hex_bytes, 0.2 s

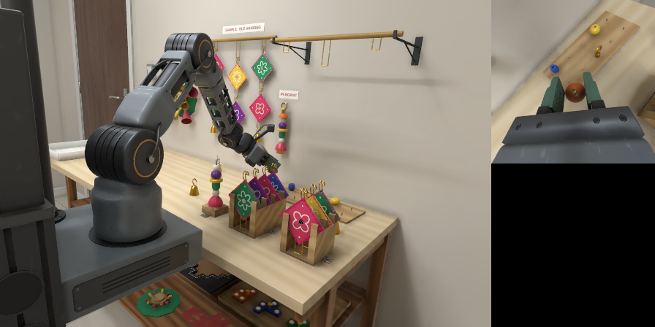R 113 281 1077, 82 55 11, 12 3 -99, 35. Base. Camera 410, 1 25 97, 100 -5 0

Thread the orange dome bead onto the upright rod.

7EF8E45E8800800800FFF800800800
